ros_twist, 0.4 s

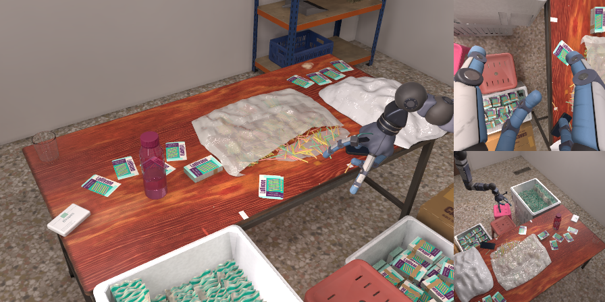R 244 210 225, 26 23 -94, 67 -74 1, 150, tips 0 -96 143, 86 0 147, 0 98 140, 14 0 124. Base. Camera -372 1010 1005, 67 -42 -61, -53 -85 0

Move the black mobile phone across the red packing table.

twist: {linear: {x: 0.075, y: -0.116, z: -0.030}, angular: {x: 0.15, y: -0.05, z: -0.68}}
gripper: {position: 0.150}
thumb: {thumb_x: 0.000, thumb_y: -0.003, thumb_z: 0.000}
index: {index_x: 0.000, index_y: 0.000, index_z: 0.000}
middle: {middle_x: 0.000, middle_y: 0.000, middle_z: 0.000}
ring: {ring_x: 0.011, ring_y: 0.000, ring_z: -0.024}
cmd_vel: {linear: {x: 0.000, y: 0.000}, angular: {z: 0.000}}
